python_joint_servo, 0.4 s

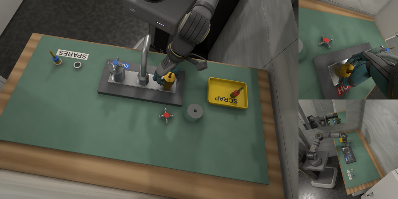R joints 91 -70 97 86 56 73 50, 439 295 80, -25 23 -94, 70 -62 -34, 39, tips 12 14 104, 20 65 105, 5 66 105. Torso joints 482. Base. Camera 752 372 616, -35 -16 -92, -53 85 5
arm.servo_j([1.584, -1.215, 1.700, 1.503, 0.984, 1.271, 0.869])
arm.gripper.move(0.039)
arm.move_thumb(0.012, 0.014, 0.104)
arm.move_index(0.020, 0.065, 0.105)
arm.move_middle(0.005, 0.066, 0.105)
torso.move(0.482)
base.move(0.000, 0.000, 0.000)

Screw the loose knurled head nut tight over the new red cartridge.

arm.servo_j([1.739, -1.239, 1.762, 1.256, 0.930, 1.624, 1.997])
arm.gripper.move(0.024)
arm.move_thumb(0.016, 0.034, 0.100)
arm.move_index(0.019, 0.055, 0.103)
arm.move_middle(0.005, 0.055, 0.102)
